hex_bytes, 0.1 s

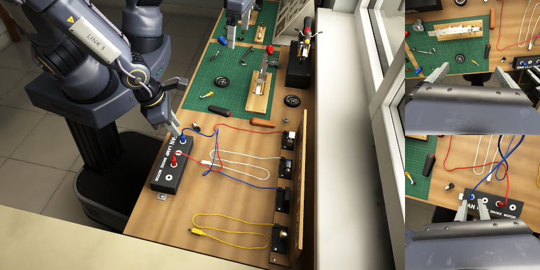R -74 624 609, 37 92 9, 8 6 -99, 24. L 105 479 852, 0 100 0, -41 0 -91, 110. Base. Camera 1486, 0 73 68, 100 0 0

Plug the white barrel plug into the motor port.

84B8367AA7EF715841C8D800800800800800800000800800800
